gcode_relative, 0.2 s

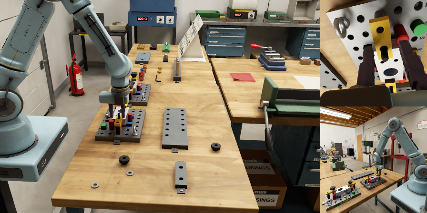R 433 121 86, 0 -1 -100, -100 0 0, 33. Base. Camera 617 -812 600, -4 89 -45, 100 5 2

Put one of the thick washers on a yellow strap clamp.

G91 G1 X2.2 Y-4.9 Z34.0 A0.0 B0.0 C1.7 S32.8
